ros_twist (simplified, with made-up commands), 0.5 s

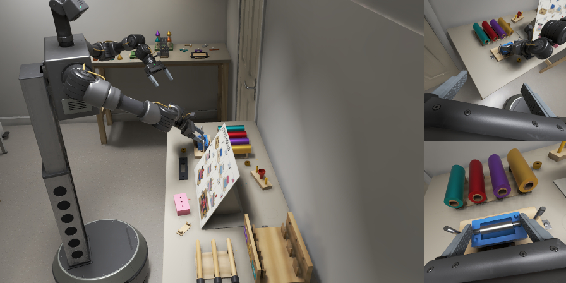R 645 -71 927, 73 -21 -64, -27 -96 1, 95. L 528 250 1147, 39 -61 -69, -84 -54 0, 110. Base. Camera 70 -1699 1968, 31 79 -53, 93 -36 0

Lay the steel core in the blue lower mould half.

right_twist: {linear: {x: 0.000, y: 0.000, z: -0.008}, angular: {x: 0.00, y: 0.00, z: 0.00}}
right_gripper: {position: 0.085}
left_twist: {linear: {x: 0.000, y: 0.000, z: 0.000}, angular: {x: 0.00, y: 0.00, z: 0.00}}
left_gripper: {position: 0.110}
cmd_vel: {linear: {x: 0.000, y: 0.000}, angular: {z: 0.000}}
